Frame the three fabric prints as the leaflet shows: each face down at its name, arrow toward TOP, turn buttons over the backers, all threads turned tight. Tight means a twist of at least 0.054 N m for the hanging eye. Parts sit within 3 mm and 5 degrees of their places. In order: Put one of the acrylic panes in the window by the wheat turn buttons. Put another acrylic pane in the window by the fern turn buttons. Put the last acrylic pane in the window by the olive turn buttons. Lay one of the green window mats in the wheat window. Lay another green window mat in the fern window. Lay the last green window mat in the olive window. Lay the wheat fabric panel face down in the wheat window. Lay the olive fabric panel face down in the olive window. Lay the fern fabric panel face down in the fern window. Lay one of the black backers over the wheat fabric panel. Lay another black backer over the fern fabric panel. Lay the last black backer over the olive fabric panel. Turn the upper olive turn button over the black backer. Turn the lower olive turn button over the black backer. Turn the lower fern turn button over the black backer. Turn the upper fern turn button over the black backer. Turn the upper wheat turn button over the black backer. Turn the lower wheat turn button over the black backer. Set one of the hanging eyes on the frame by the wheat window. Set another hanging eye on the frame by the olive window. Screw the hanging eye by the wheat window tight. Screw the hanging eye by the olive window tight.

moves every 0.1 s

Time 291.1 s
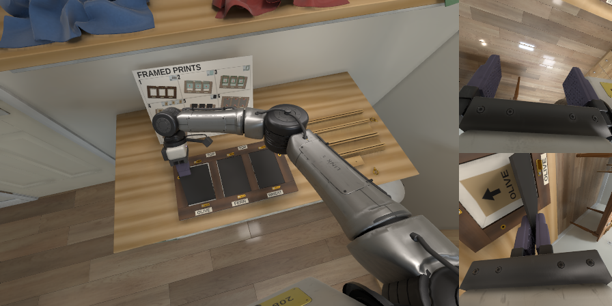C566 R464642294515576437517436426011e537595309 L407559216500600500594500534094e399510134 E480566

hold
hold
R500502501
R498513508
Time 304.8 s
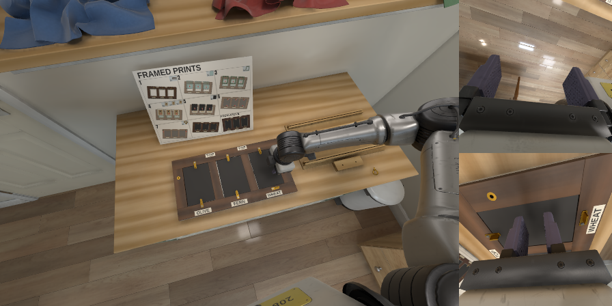C566 R547662304500600500523500403026e621580300 L407560216500600500594500534094e399510134 E480566

R517501447
R516502452
R513505460
R508509476e503505496
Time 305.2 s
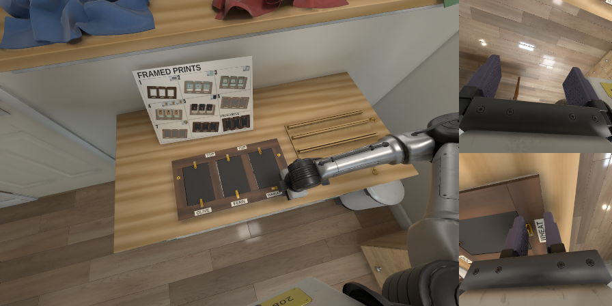C566 R554663283500600500523500403026e628583294 L407560216500600500594500534094e399510134 E480566

R502511493
R497508508
R495505515
R492502515
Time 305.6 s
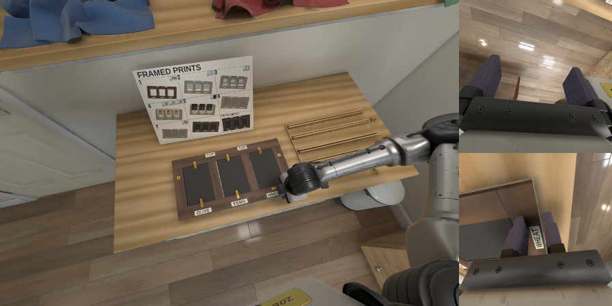C566 R554666284500600500523500403026e627584295 L407560216500600500594500534094e399510134 E480566

R488501511
R486500506
R488500501
R493499499
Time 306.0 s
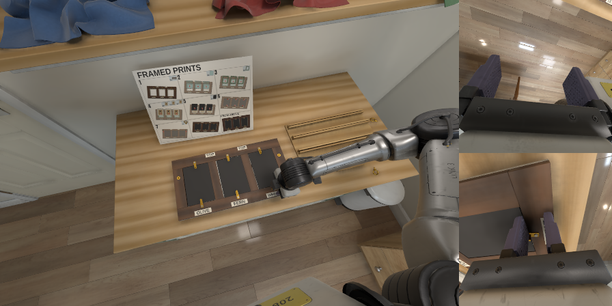C566 R549666287500600500523500403026e622585298 L407560216500600500594500534094e399510134 E480566

R498496499
R500490500
R502485500
R502488500
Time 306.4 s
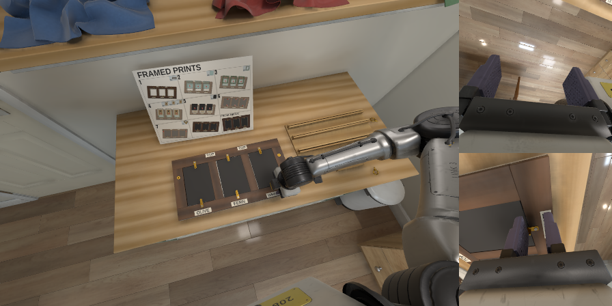C566 R549662287500600500523500403026e623583298 L407560216500600500594500534094e399510134 E480566

hold
hold
hold
hold
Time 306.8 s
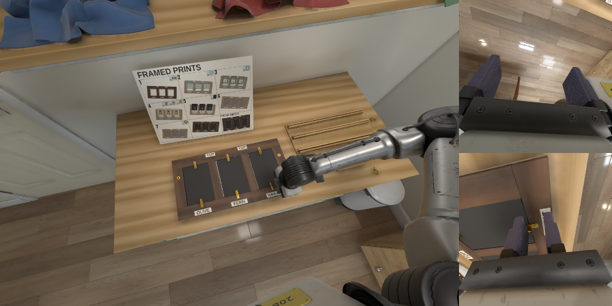C566 R549661287500600500523500403026e623583298 L407560216500600500594500534094e399510134 E480566

B499493498
B498482493
B497469488
B495457484
